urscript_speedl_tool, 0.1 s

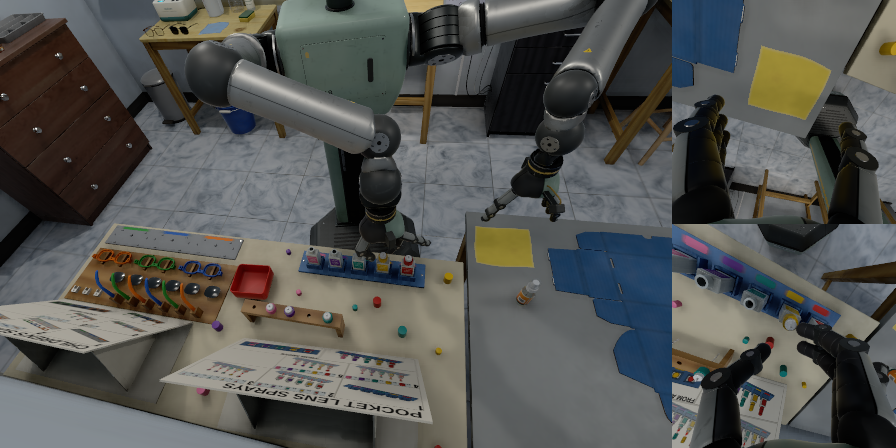R 29 658 406, 0 100 0, 95 0 32, 30, tips 0 -25 145, 23 23 147, 0 23 146, -23 103 129. L 366 667 500, 0 100 1, -100 0 -5, 126, tips 0 76 145, 23 -74 147, 0 -74 147, -23 -74 147. Base. Camera 1557, -9 79 60, 99 12 0

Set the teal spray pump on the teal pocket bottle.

speedl(in_tool([-0.075, -0.173, -0.075, 0.01, 0.00, -0.67]), a=5) # right
rq_move(194) # right
set_thumb([0.000, 0.000, 0.000]) # right
set_index([0.000, 0.000, 0.000]) # right
set_middle([0.000, 0.000, 0.000]) # right
set_ring([0.000, 0.000, 0.000]) # right
speedl(in_tool([0.000, 0.000, 0.000, 0.00, 0.00, 0.00]), a=5) # left
rq_move(0) # left
set_thumb([0.000, 0.000, 0.000]) # left
set_index([0.000, 0.000, 0.000]) # left
set_middle([0.000, 0.000, 0.000]) # left
set_ring([0.000, 0.000, 0.000]) # left
set_base([0.000, 0.000, 0.00])
